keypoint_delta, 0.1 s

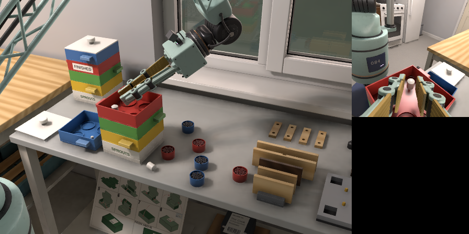R -156 547 1025, -83 51 -23, -26 1 97, 26. Base. Camera 739, -2 52 85, 100 3 0

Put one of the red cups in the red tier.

R512464491533540487524541534 B500500500
